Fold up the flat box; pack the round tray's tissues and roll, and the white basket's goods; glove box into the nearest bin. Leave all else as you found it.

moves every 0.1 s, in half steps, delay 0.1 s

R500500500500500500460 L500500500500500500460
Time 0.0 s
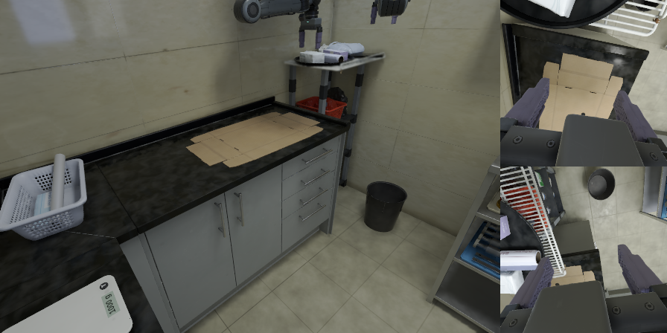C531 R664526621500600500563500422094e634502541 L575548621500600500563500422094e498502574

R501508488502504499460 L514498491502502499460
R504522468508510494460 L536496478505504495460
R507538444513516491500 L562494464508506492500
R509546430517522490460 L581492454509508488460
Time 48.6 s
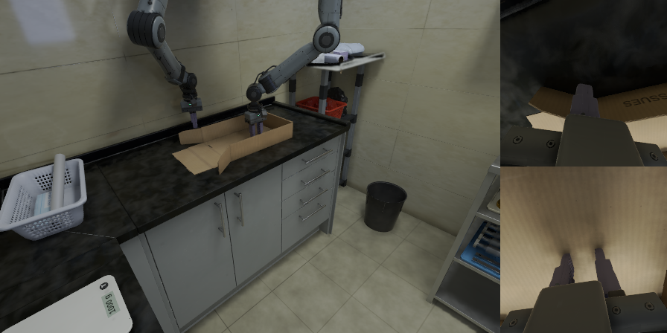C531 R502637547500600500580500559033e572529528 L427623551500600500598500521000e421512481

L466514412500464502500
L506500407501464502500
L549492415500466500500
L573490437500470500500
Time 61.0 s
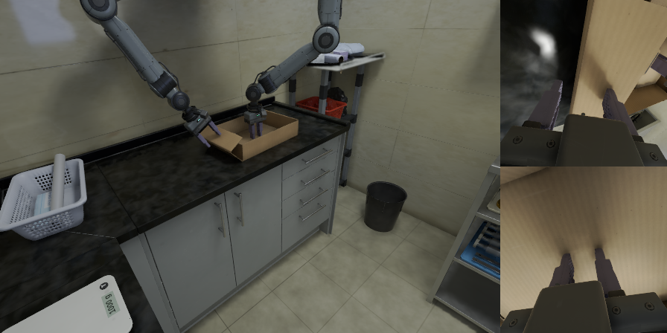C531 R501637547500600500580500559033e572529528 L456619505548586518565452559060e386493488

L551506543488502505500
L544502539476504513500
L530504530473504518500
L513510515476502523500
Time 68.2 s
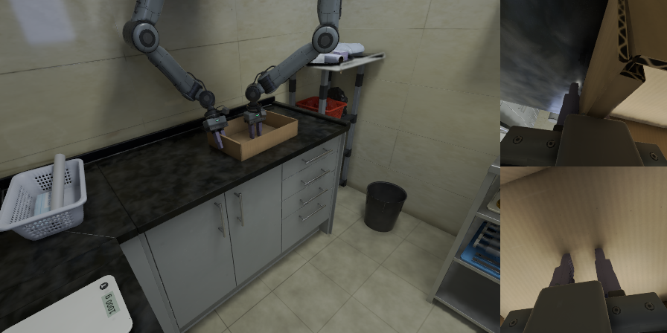C531 R501637547500600500581500559033e571529528 L464632512527587459574508566016e407517503

L502518500
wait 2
L504512499
L504508499493498496517
hold
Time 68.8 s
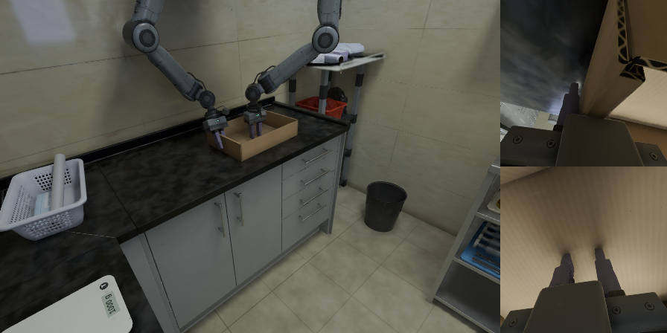C531 R501637547500600500581500559033e571529528 L464632512526588460575508566017e407517503

L504506499
hold
hold
hold
R504512499 L502504500
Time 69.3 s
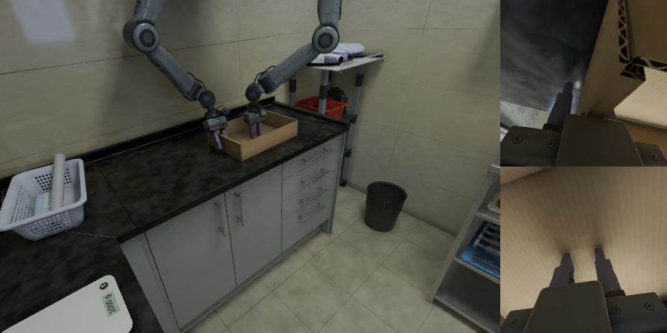C531 R501637547500600500581500559033e571529528 L465632512527588460574508567034e407517503

R504490499 L502482500
R504462499 L502454500
R500428500 L500428502
R500410500 L492412500500500502500
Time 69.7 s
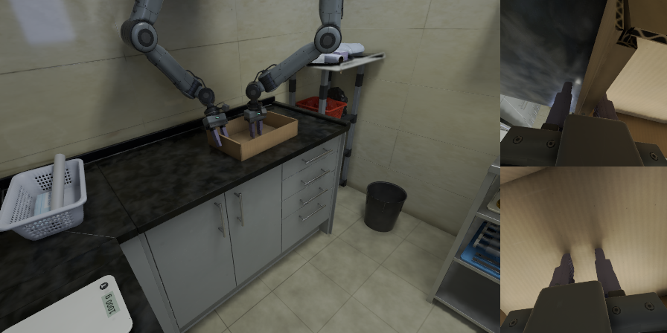C531 R501633547500600500580500559033e574529527 L465627512528587458574509567034e405515501

R506402508 L475410500501498513500
R519404517502502500531 L454420501503496523519
R539418536504504501500 L434438503505494530500
R558436551502504500500 L417454503504494534500e456462496
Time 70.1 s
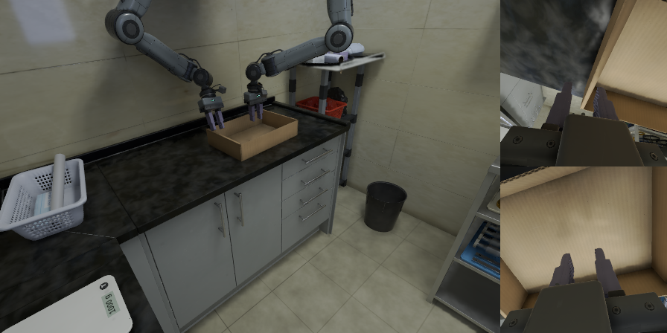C531 R503612549500600501581500559033e584528521 L459608512520589460572515568034e396507496

R569452562502504500500 L407464502506494536500
R574464567504504501500 L403470503506494536500
R576468568504504501500 L403470499506494534500
R576468570504504501500 L403470501506494534500
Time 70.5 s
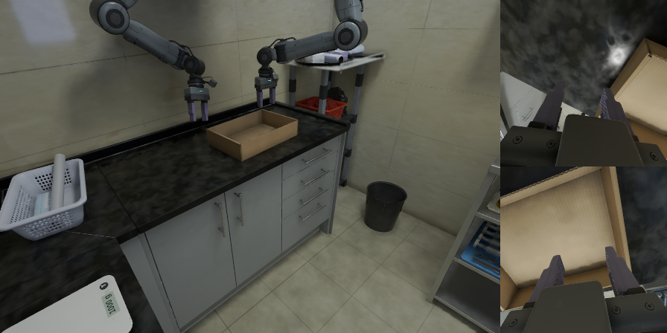C531 R515601560499600502582500557061e590525511 L442599512500593464564528572053e388499495

R574468569504504501500 L403468501506494536500e494484482
R574468567504506501500 L409470503506494536500e523496456
R575468565504506501500 L420474499505494530500e544498438
R571470562504504501500 L433478496503496523500e551500434
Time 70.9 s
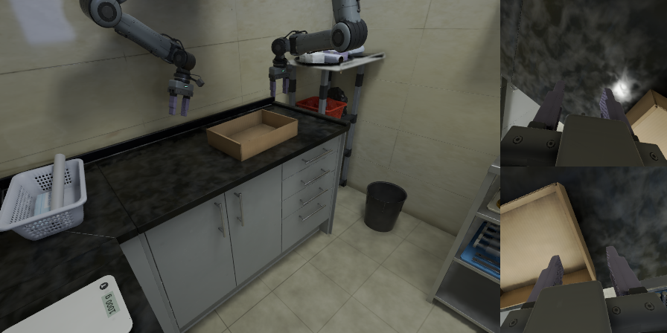C531 R534593576497600505584500554064e583526501 L419591513475591468550541577053e386494490

R561474556504504501500 L459488498501498515500e537502457
R547480544 Le518502484
R526488527
R508496508
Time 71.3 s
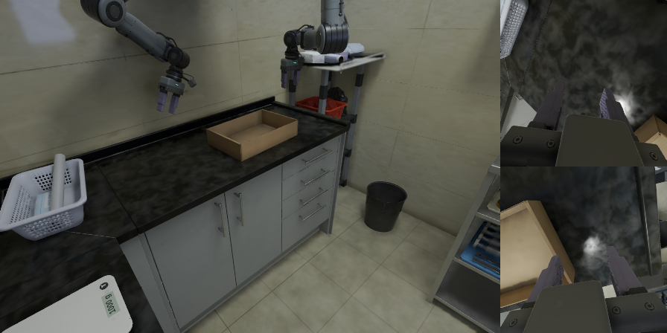C531 R546587587496600507586500551064e569527501 L409588513465588469543545578053e393494481

L500500498
hold
hold
hold
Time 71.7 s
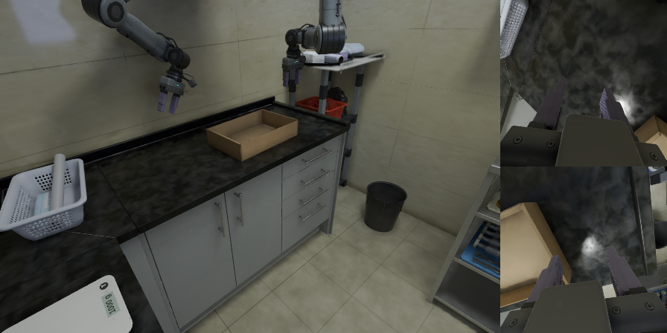C531 R548586589496600508586499551064e568527501 L409588513465588469543545578053e394494480

R498500501
R497500503
hold
hold
